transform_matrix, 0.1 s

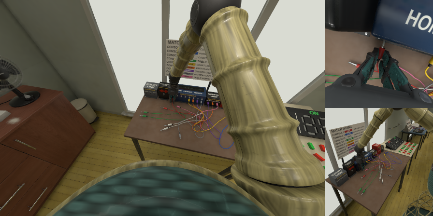R 809 -42 55, 0 0 -100, -16 -99 0, 12. Base. Camera 129 4 697, 67 4 -74, 6 -100 0
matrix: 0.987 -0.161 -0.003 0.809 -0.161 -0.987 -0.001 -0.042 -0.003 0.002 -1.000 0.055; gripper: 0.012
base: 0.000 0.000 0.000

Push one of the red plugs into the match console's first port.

matrix: 0.987 -0.161 -0.004 0.816 -0.161 -0.987 -0.001 -0.042 -0.003 0.001 -1.000 0.055; gripper: 0.000
